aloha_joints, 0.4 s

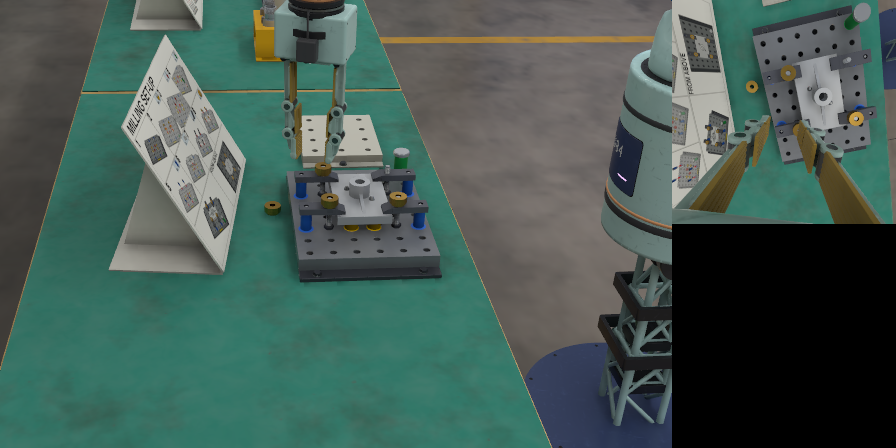R joints -10 40 109 1 31 119, 753 127 169, 0 0 -100, -94 34 0, 47. Torso joints 221. Camera 902 1644 904, -11 -86 -50, -99 11 3
[-0.171, 0.703, 1.899, 0.010, 0.541, 2.085, 0.27, 0.221]

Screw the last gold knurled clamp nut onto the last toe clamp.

[-0.137, 0.720, 1.865, 0.003, 0.553, 1.537, 0.27, 0.221]
